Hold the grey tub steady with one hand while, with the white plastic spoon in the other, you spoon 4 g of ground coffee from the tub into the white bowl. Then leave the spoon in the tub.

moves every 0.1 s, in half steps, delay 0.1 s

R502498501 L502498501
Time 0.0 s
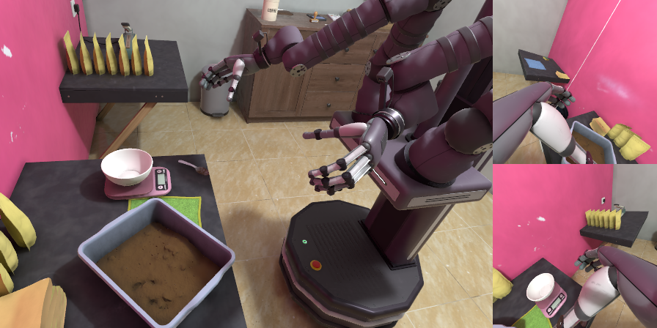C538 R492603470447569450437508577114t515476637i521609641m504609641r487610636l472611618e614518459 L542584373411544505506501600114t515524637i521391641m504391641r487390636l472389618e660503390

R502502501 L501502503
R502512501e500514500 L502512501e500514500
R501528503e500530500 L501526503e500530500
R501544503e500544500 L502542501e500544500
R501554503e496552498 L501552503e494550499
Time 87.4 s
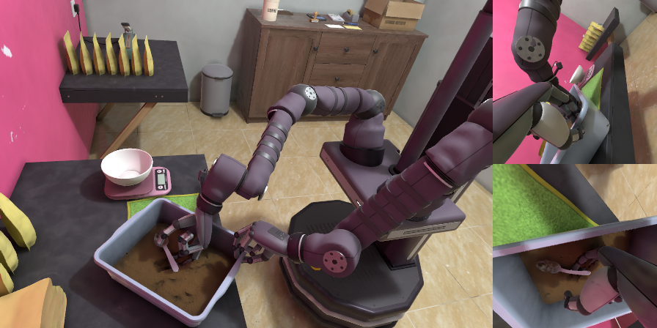C538 R469667375416541465548586486052t516529638i521593641m503599640r491530561l479531556e556603469 L518663369444583500562542433000t515467639i523451640m507453640r491463558l477465552e620556369

hold
hold
hold
hold
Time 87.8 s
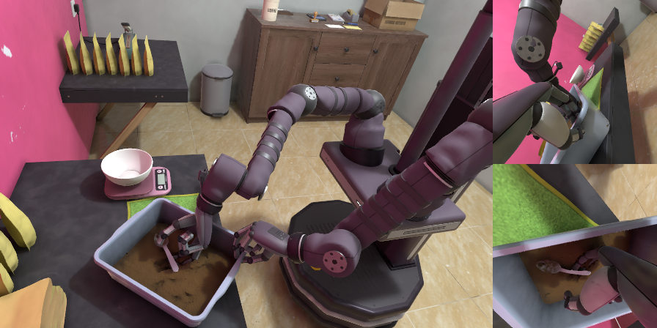C538 R469667375416541465548586486052t516529638i521593641m503599640r491530561l479531556e556603469 L518663369444583500562542433000t515467639i523451640m507453640r491463558l477465552e620556369

hold
hold
hold
hold
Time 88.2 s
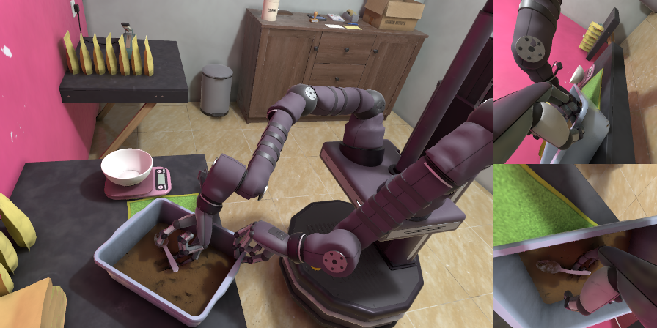C538 R469667375416541465548586486052t516529638i521593641m503599640r491530561l479531556e556603469 L518663369444583500562542433000t515467639i523451640m507453640r491463558l477465552e620556369

hold
hold
hold
hold
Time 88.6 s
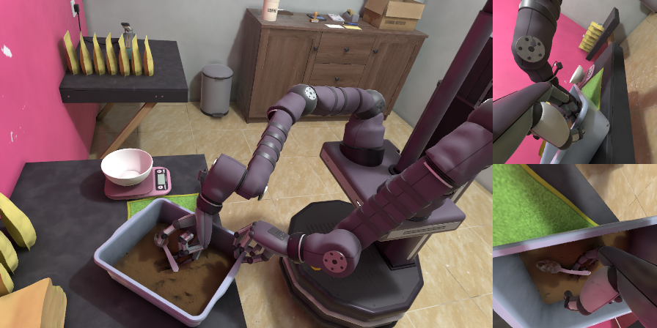C538 R469667375416541465548586486052t516529638i521593641m503599640r491530561l479531556e556603469 L518663369444583500562542433000t515467639i523451640m507453640r491463558l477465552e620556369

hold
hold
hold
hold
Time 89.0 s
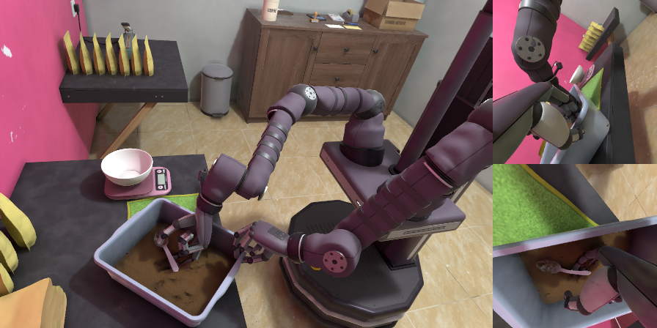C538 R469667375416541465548586486052t516529638i521593641m503599640r491530561l479531556e556603469 L518663369444583500562542433000t515467639i523451640m507453640r491463558l477465552e620556369

hold
hold
hold
hold
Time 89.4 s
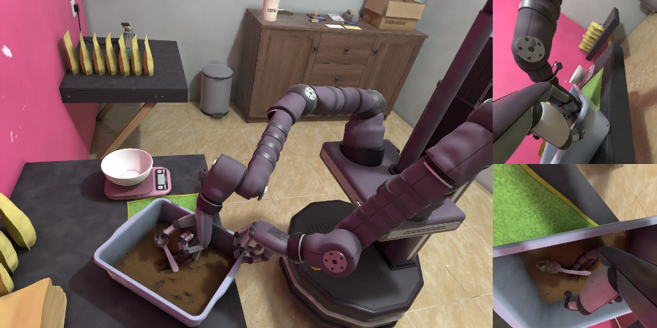C538 R469667375416541465548586486052t516529638i521593641m503599640r491530561l479531556e556603469 L518663369444583500562542433000t515467639i523451640m507453640r491463558l477465552e620556369

hold
hold
hold
hold
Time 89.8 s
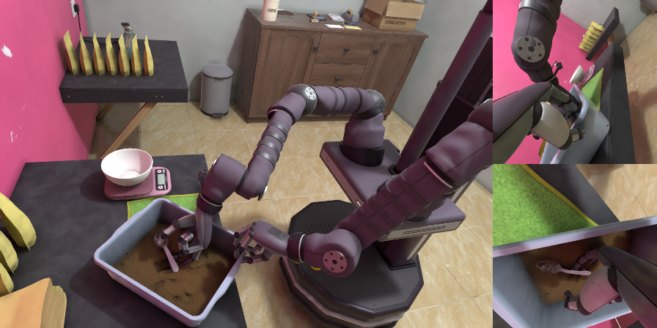C538 R469667375416541465548586486052t516529638i521593641m503599640r491530561l479531556e556603469 L518663369444583500562542433000t515467639i523451640m507453640r491463558l477465552e620556369

hold
hold
hold
hold
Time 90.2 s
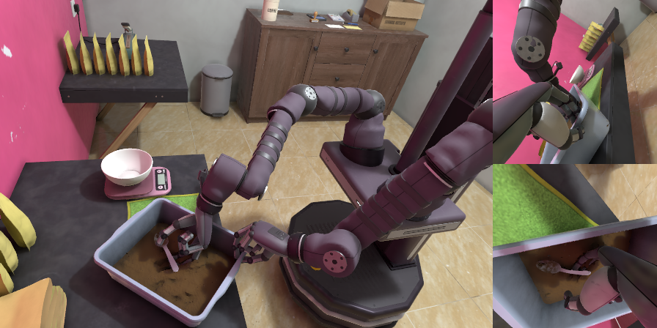C538 R469667375416541465548586486052t516529638i521593641m503599640r491530561l479531556e556603469 L518663369444583500562542433000t515467639i523451640m507453640r491463558l477465552e620556369

hold
hold
hold
hold
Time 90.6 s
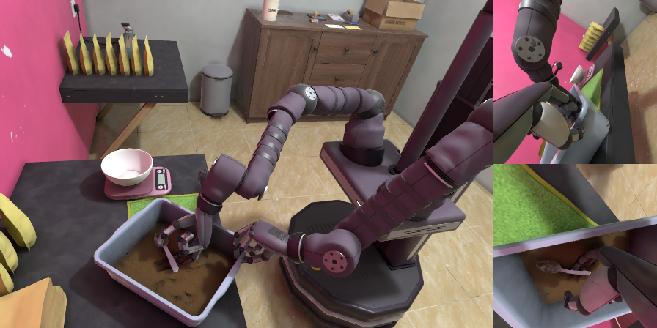C538 R469667375416541465548586486052t516529638i521593641m503599640r491530561l479531556e556603469 L518663369444583500562542433000t515467639i523451640m507453640r491463558l477465552e620556369

hold
hold
Li498510495m499504497
hold
